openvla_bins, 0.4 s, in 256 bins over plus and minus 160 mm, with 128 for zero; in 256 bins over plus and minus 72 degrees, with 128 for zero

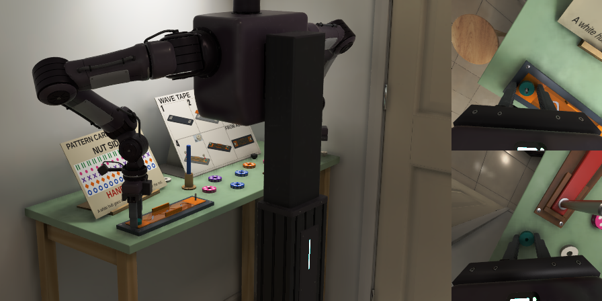R 316 29 2591, -1 96 27, -100 -2 6, 30. L -249 192 1941, 0 96 26, 11 -26 96, 43. Base. Camera 732, 0 -96 -27

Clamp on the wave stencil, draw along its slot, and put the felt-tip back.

128 99 121 128 128 128 57 125 101 120 128 134 130 100 128 128 128
